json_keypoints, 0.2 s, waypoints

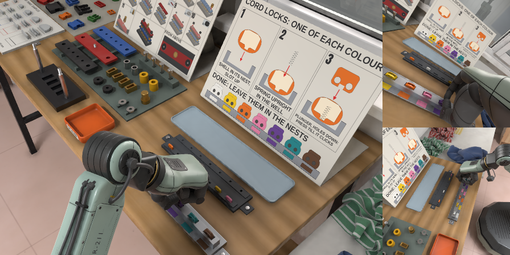R 561 7 41, 0 0 -100, 88 -47 0, 0, tips 22 47 129, 25 64 131, 8 54 76, -13 52 68. Base. Camera 162 -255 713, 62 36 -70, 49 -87 -1
{"arm": {"points": [561.0, 6.7, 160.9, 552.0, 11.2, 40.9, 569.6, 1.9, 40.9], "thumb": [22.0, 46.9, 128.8], "index": [24.8, 63.9, 131.4], "middle": [8.4, 54.5, 75.7], "ring": [-13.4, 51.7, 67.9]}, "base": [0.0, 0.0, 0.000]}

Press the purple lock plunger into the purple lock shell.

{"arm": {"points": [560.5, 7.6, 156.6, 551.3, 12.2, 36.6, 569.3, 2.6, 36.6], "thumb": [24.0, 55.7, 124.4], "index": [26.6, 54.0, 125.3], "middle": [8.4, 54.5, 75.6]}, "base": [-0.1, 0.0, 0.000]}
